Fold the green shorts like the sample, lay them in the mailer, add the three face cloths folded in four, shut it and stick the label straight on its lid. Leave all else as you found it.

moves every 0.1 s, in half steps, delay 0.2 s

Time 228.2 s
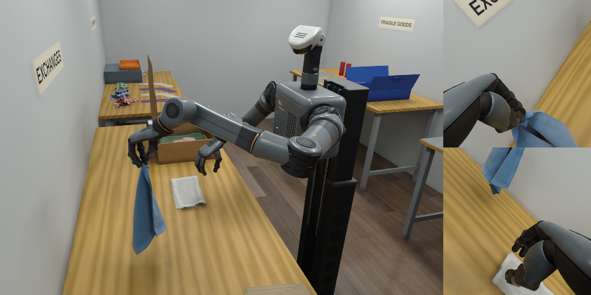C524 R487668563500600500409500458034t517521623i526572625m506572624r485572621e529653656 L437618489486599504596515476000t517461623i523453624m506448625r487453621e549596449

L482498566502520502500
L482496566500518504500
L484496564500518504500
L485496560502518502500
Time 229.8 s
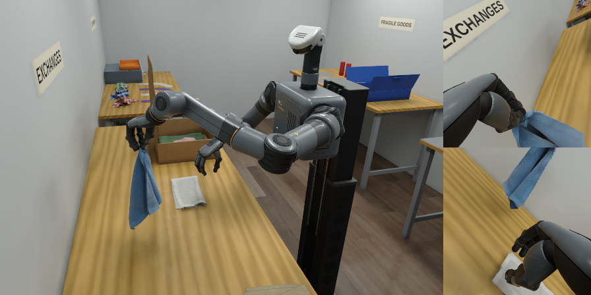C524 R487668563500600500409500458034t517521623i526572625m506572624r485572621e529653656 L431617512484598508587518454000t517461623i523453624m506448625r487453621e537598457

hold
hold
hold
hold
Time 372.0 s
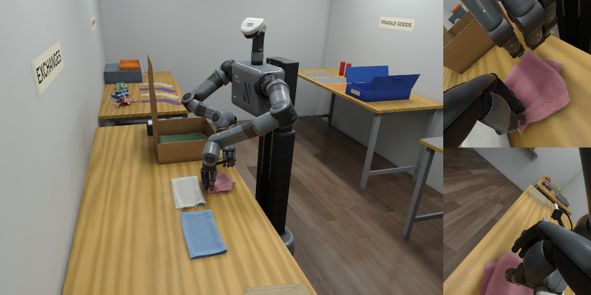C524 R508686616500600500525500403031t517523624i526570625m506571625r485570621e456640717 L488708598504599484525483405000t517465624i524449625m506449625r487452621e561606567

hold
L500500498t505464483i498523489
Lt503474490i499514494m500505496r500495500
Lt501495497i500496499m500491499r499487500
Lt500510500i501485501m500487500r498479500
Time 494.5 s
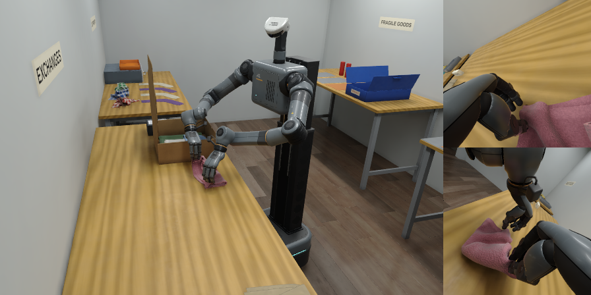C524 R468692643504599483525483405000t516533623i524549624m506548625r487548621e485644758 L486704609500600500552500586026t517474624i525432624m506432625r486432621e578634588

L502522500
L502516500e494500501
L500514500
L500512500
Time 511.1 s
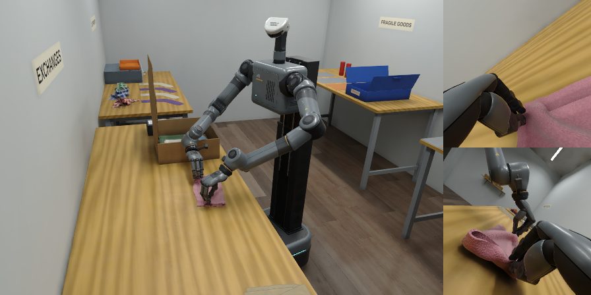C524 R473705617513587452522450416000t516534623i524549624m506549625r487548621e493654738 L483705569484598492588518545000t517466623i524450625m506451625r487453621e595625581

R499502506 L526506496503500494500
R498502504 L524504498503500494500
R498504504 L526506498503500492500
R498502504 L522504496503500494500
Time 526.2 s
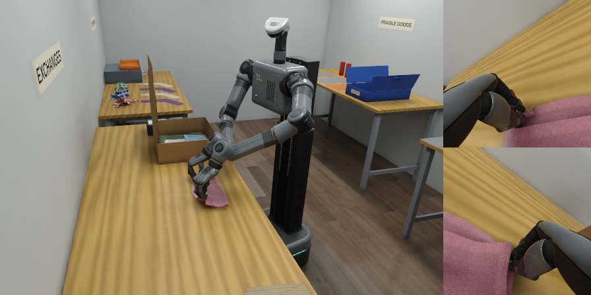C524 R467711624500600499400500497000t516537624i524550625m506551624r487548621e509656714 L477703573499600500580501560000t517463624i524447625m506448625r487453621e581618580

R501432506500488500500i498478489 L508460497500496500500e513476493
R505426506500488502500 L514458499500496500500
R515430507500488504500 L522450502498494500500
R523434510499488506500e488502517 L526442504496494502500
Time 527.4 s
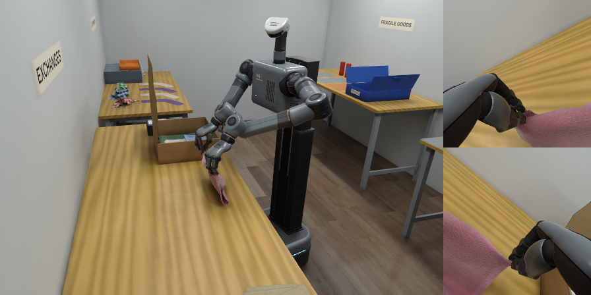C524 R476671628489599496404489474000t514542623i524550625m506548623r487548621e502656721 L489670574493600494573509568000t517463624i524447626m506448625r487453621e598599577

R492440503499496506500 L492438499494496505500i498523489
R492438501499496508500e479480490 L492438497494496505500
R482442496499498508500 L483440494494498505500e492476501
R469442493499498508500 L471442489495500507500
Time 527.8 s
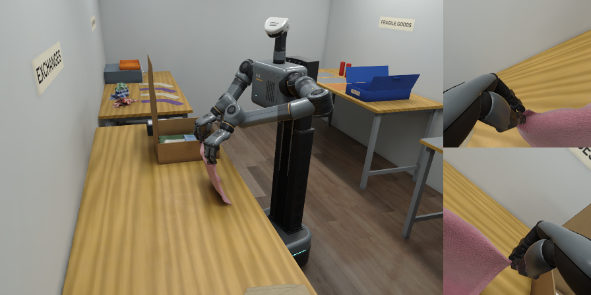C524 R474657628485599495406484471000t514542623i524550625m506548623r487548621e498652719 L487657574491599491571513570000t517463624i524447626m506447625r487453621e598595577

R463444491497500508500e461458492 L463442487495500507500
R463448491497500508500e450446501 L463446489494500505500
R476466496e466464503 L477466494494500503500
R492488501500500502500
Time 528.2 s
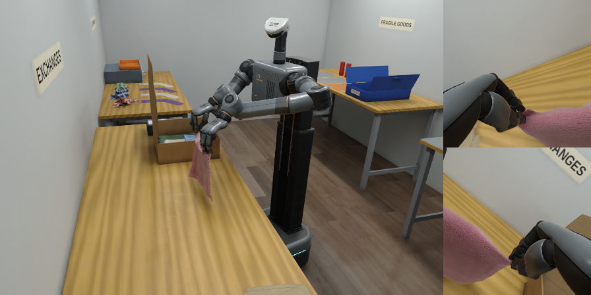C524 R467645626479597493407477471000t514542623i524550625m506548623r487548621e490643717 L481644572486598487570519569000t517463624i524447626m506447625r487453621e594592577

R500500502 L502500498
hold
hold
L498502498
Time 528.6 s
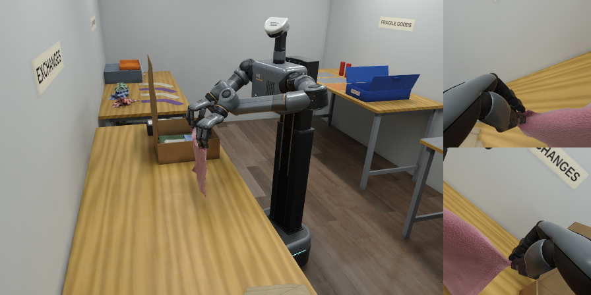C524 R465642626477597493408476470000t514542623i524550625m506548623r487548621e489642717 L479641571485598485569521569000t517463624i524447626m506447625r487453621e593592577

hold
hold
hold
hold
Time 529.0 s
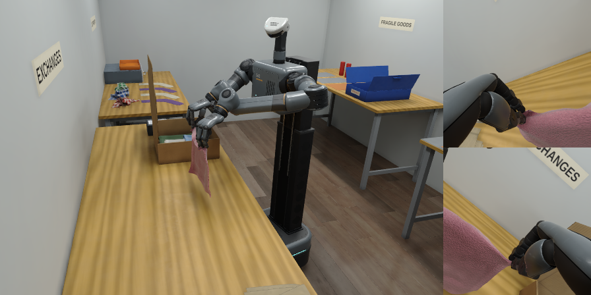C524 R465642626477597493408476470000t514542623i524550625m506548623r487548621e489642717 L479641571485598485569521569000t517463624i524447626m506447625r487453621e593592577

hold
hold
hold
hold
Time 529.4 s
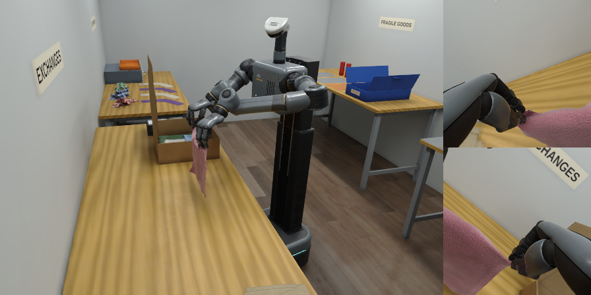C524 R465642626477597493408476470000t514542623i524550625m506548623r487548621e489642717 L479641571485598485569521569000t517463624i524447626m506447625r487453621e593592577

hold
hold
hold
hold
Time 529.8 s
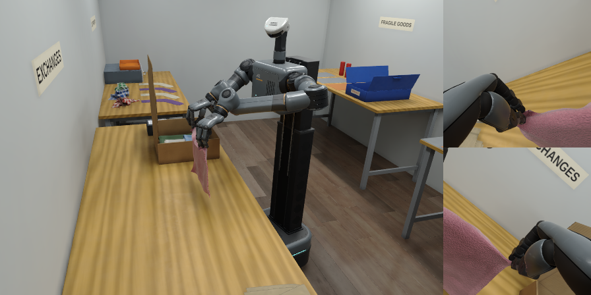C524 R465642626477597493408476470000t514542623i524550625m506548623r487548621e489642717 L479641571485598485569521569000t517463624i524447626m506447625r487453621e593592577

hold
hold
hold
hold
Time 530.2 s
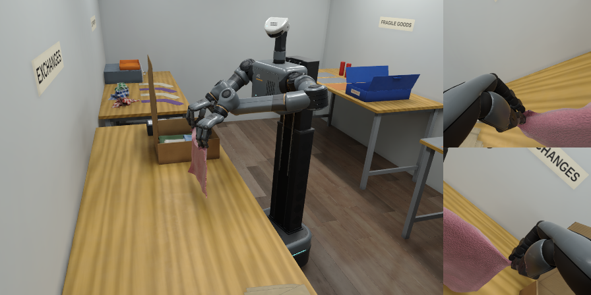C524 R465642626477597493408476470000t514542623i524550625m506548623r487548621e489642717 L479641571485598485569521569000t517463624i524447626m506447625r487453621e593592577

hold
hold
hold
hold
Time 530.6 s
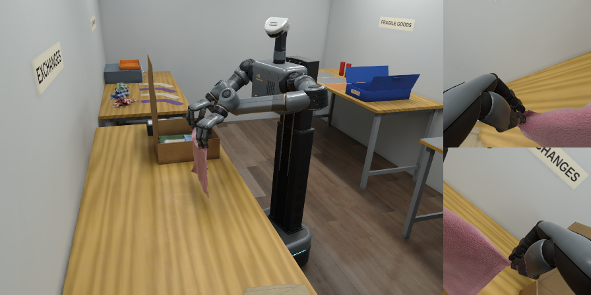C524 R465642626477597493408476470000t514542623i524550625m506548623r487548621e489642717 L479641571485598485569521569000t517463624i524447626m506447625r487453621e593592577

hold
hold
hold
hold
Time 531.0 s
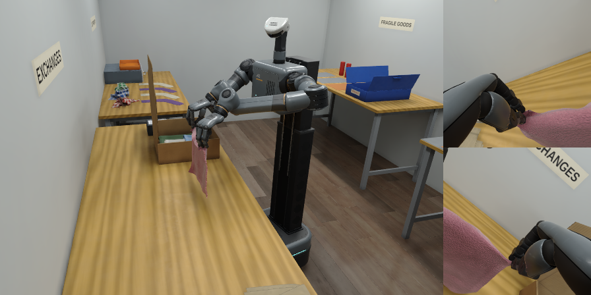C524 R465642626477597493408476470000t514542623i524550625m506548623r487548621e489642717 L479641571485598485569521569000t517463624i524447626m506447625r487453621e593592577

hold
hold
hold
R494524501500500498500 L495520494502500500500
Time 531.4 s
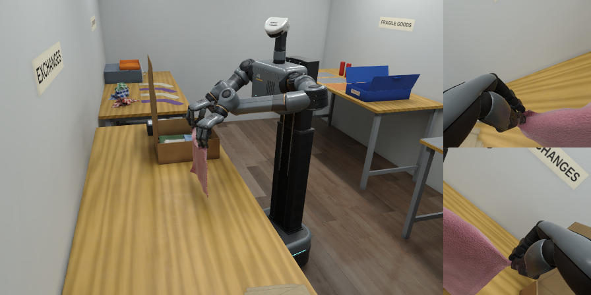C524 R465642626477597493408476470000t514542623i524550625m506548623r487548621e489642717 L479641571485598485569521569000t517463624i524447626m506447625r487453621e593592577

R488548499502500496500 L491536491502500498500
R484560499502500496500 L489544491502500496500
R488556499502500496500 L491542491504500496500
R503544506502500496500 L504534498
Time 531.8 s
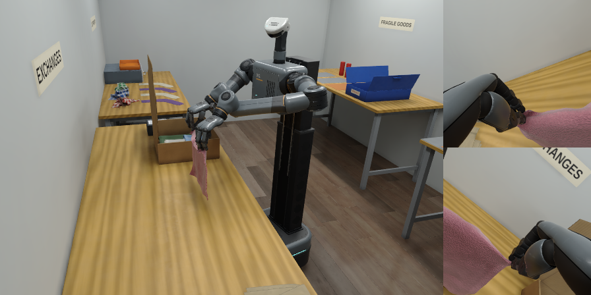C524 R464648626479597493407478470000t514542623i524550625m506548623r487548621e490644719 L477646571486598487570519569000t517463624i524447626m506447625r487453621e591594576

R519528508 L522526502502500498500
R527522510502500498500 L530522503
R529522509502500496500 L530520503502500498500
R527522510e507510507 L528522503
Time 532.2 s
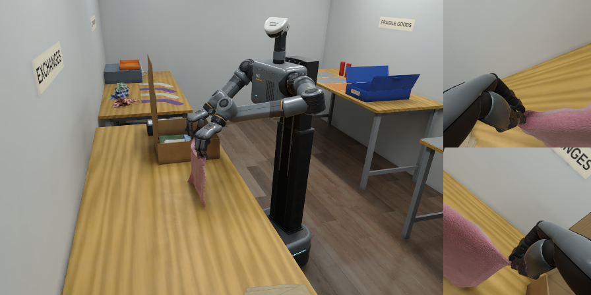C524 R465656626481598494407480470000t514542623i524550625m506548623r487548621e492647721 L479652571488599489570516570000t517463624i524447626m506447625r487453621e593596576

R525524510502500498500e505510508 L528524503502500498500
R527528510502500498500e509514509 L531528505502500496500
R529532511502502496500e513516511 L533530507502500496500
R533534511 L533532507502500498500
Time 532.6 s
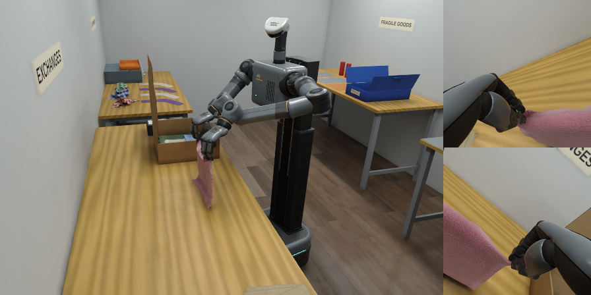C524 R472660628483598494406482470000t514542623i524550625m506548623r487548621e494650722 L486657572490599491570514570000t517463624i524447626m506447625r487453621e598596577

R533534511502500498500 L533534505502500498500
R531534511 L533534505502500496500
R531534511502500498500 L533534507502500496500
R531536511502500496500 L533534505502500498500
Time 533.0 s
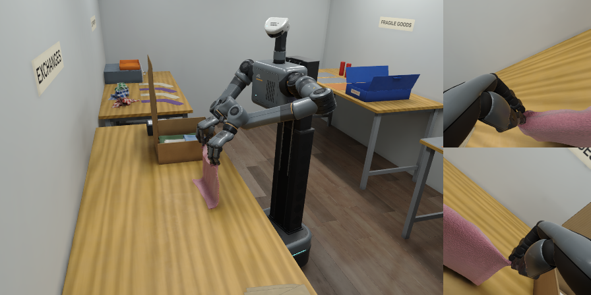C524 R479667630485599495406484470000t514542623i524550625m506548623r487548621e497653724 L492664574491599492570512570000t517463624i524447626m506447625r487453621e602596577

R531534511 L533534505502500498500
R531536511 L533536505502500498500
R531538509 L533536505
R531540509 L531536505
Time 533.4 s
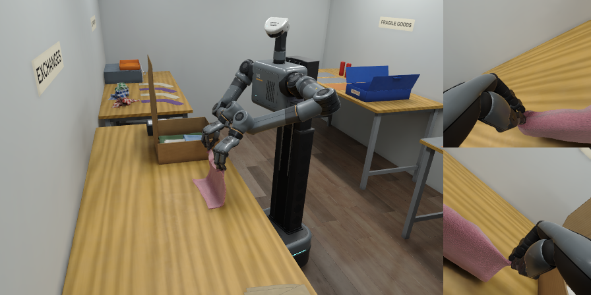C524 R485674632486599495406485470000t514542623i524550625m506548623r487548621e500657727 L499671576493600494571509570000t517463624i524447626m506447625r487453621e606597578

R529538511 L531536505
R529538511e509510511 L531536505
R527534510 L531534505
R517522506 L520522502
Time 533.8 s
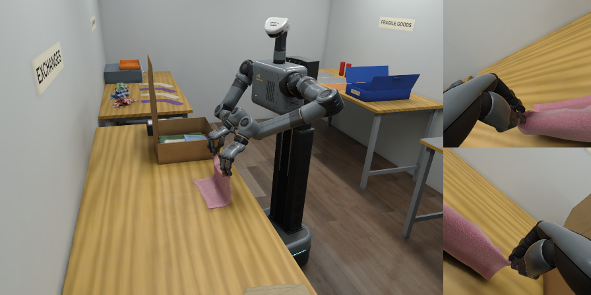C524 R492682633486599495406486470000t514542623i524550625m506548623r487548621e503659729 L506678578493600494571509570000t517463624i524447626m506447625r487453621e610598578

R508510503 L508510499
hold
hold
hold
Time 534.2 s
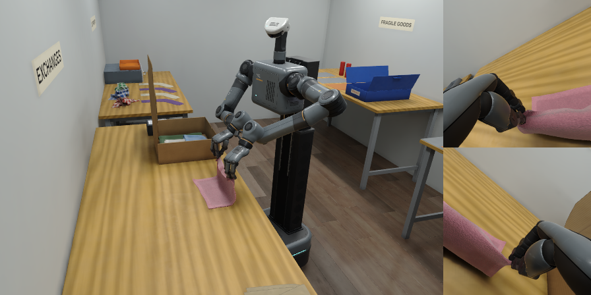C524 R495685634486599495406485470000t514542623i524550625m506548623r487548621e504660729 L509682578493600494571509570000t517463624i524447626m506447625r487453621e611598578

hold
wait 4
R499502494 L501504490
R501502484 L502506482500496498500
R500500478 L504508478
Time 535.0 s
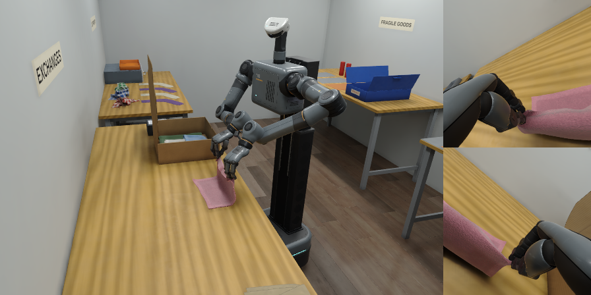C524 R495685634486599495406486470000t514542623i524550625m506548623r487548621e504660729 L509682578493600494571509570000t517463624i524447626m506447625r487453621e611598578

R498502478 L502510478498496500500
R484506479500500502500 L488510479496492502500
R470508481499500506500 L474510478494490505500e473518494
R462510481497500508500 L466510479494492505500
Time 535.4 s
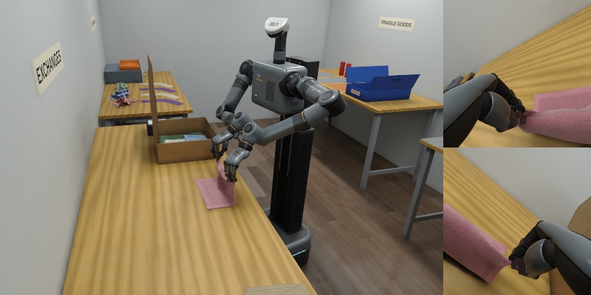C524 R494685629486599495406486470000t514542623i524550625m506548623r487548621e505659725 L509683574494600493568509573000t517463624i524447626m506447625r487453621e610600578

R460514484497500508500 L464512481494492505500
R467518487497500508500 L469516487494492505500
R473522490497500506500 L475520490494490503500
R475524492499500506500 L479524492494490503500
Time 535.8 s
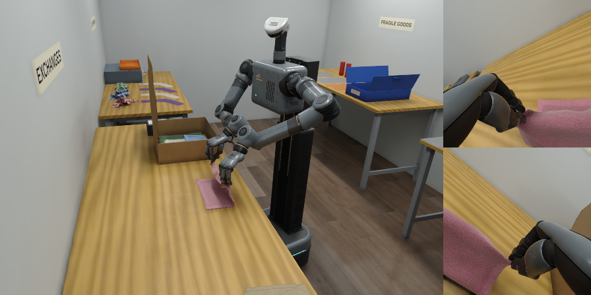C524 R486687625480598494407479470000t514542623i524550625m506548623r487548621e503657723 L501686570491599489563514577000t517463624i524447626m506447625r487453621e603605577

R475524492499500506500e490494499 L477524492494490505500
R475526492499500506500 L477524492494492505500
R473528494499500506500 L477526492494492503500
R478532496497500506500 L479530494494488503500
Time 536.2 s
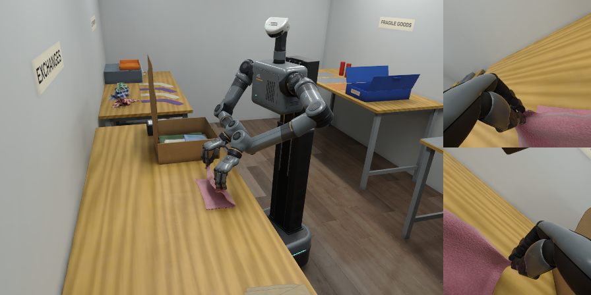C524 R481692623476597492408475471000t514542623i524550625m506548623r487548621e501656723 L496691568489598485556519581000t517463624i524447626m506447625r487453621e597612578

R480538496497500508500 L482536496492486505500
R480540496497500508500 L482540496492488505500
R480540496497500508500 L482540496494488503500
R486542497 L486540497496488502500e467530513
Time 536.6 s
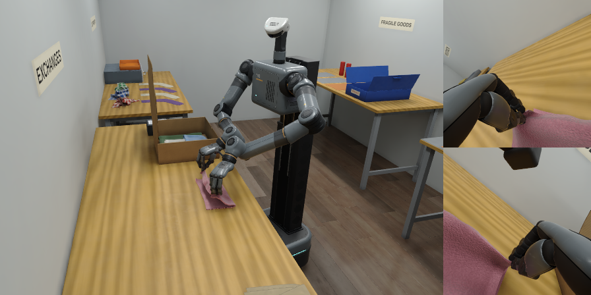C524 R476698621470595491409469471000t514542623i524550625m506548623r487548621e502656722 L491698567488597480549524584000t516463624i524447626m506447625r487453621e590621580

R490540501 L490536497498490500500
R494524503 L494522499
R498510502
R502504502
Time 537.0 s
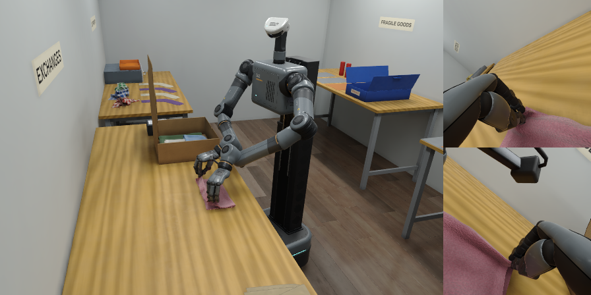C524 R472706621467594490410466472000t514542623i524550625m506548623r487548621e503657722 L488706566489597477541526587000t516463624i524447626m506447625r487453621e584626583

hold
hold
hold
hold
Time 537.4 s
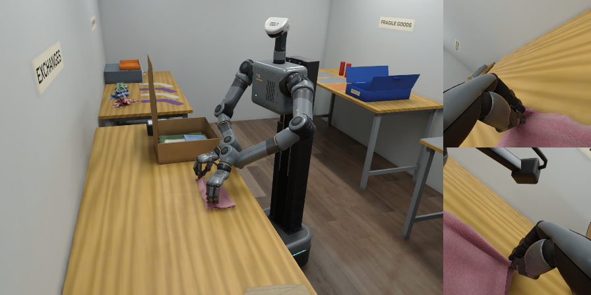C524 R472707620468594490410466472000t514542623i524550625m506548623r487548621e503657722 L488706567489597477541526587000t516463624i524447626m506447625r487453621e584626583

R499504506 L500502502
R495506509 L498504504
L498504504
R498502504
hold
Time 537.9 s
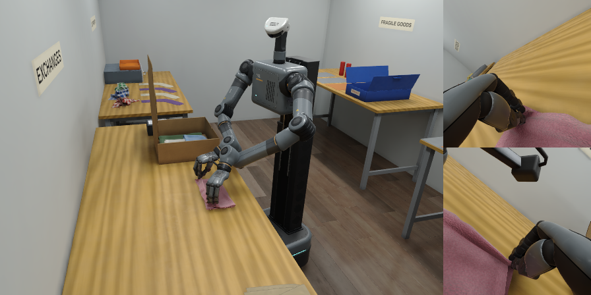C524 R472707621468594490410466472000t514542623i524550625m506548623r487548621e503657722 L488707567489597477542526587000t516463624i524447626m506447625r487453621e584627583

hold
R494502503t507530484 L498500498i498522489r500499500
R492502501502500498500t505520491i499488494m500500499r500506501 L496500496502500500500t504474488i499514493m500505496r499494500
R490500501502500496500t503498499i501506500m500508501r499510500 L493500495t501496497i500496499m500493499r499487500
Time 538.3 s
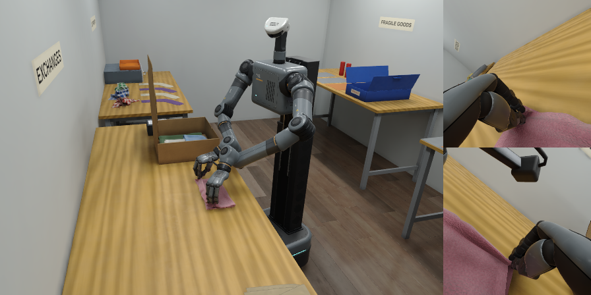C524 R472708621468594489410466472000t514542623i524550625m506548623r487548621e503657723 L488707567489597477541526587000t516463624i524447626m506447625r487453621e584627583

R490500501t502482502i501513500m500519502r498519500 L495498492502500500500t500512499i501485499m500488499r498478502
R490500499502500498500t502479502i502517501m500518502r499514500 L497498492502500498500t500516500i502483499m500486500r499484500
R494500497502500496500t502480501i502517499m500517501r499509500 L497498494502500498500t500515501m500489501
R494500497t501493500i501510499m500507500r499506500 L496500496504500500500t500506500i500495500r500497499
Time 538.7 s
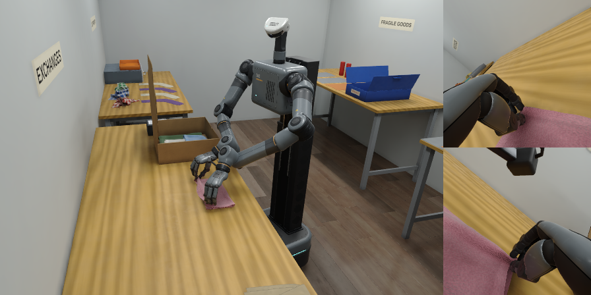C524 R470708621470595491410469471018t516529624i525563625m506565625r486564621e502656722 L487707566490597478542524588019t517471623i525435624m506435624r486433622e583627583

R494500497500500496500t500499500i500502499m500502500e492492497 L496500496t500501500m500499500
R494500499502500496500t500502500i500498500m500499500 L496500496502500500500
R494500499t500502500 L496500496502500498500
R496500498500500498500m500499500
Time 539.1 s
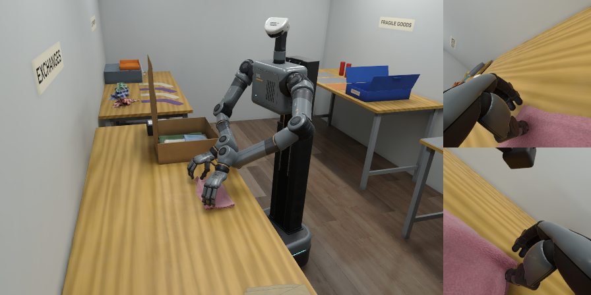C524 R469708621473596491409472471032t517522624i526571624m506571625r485570621e501655721 L486707565490598480542522588030t517477623i526430624m506430625r485430621e583627583

hold
hold
R484484497503496494500t500497500i500503500m500503500r500503500 L491484489508508497500t500503500i500497500m500497500r500497500
R471466495507490487500t500492500i501508500m500508500r499508500 L482468478513516493500t500509500i501492500m500491500r499491500
